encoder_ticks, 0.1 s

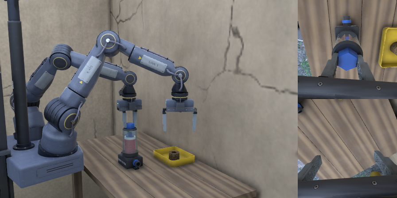R joints -10 34 -59 81 15 66 87, 451 -470 236, 0 0 -100, 75 -66 0, 110. L joints 106 -69 131 71 33 71 -81, 411 -183 203, 0 0 -100, 95 -32 0, 37. Torso joints 559. Base. Camera -491 -1358 589, 65 74 -18, 75 -66 -1
1931,2435,1376,2968,2214,2804,3035,110,3257,1263,3534,2854,2425,2853,1132,37,559,0,0,2048

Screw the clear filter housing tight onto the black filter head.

1931,2436,1376,2968,2214,2803,3035,110,3260,1265,3537,2855,2423,2853,795,29,560,0,0,2048
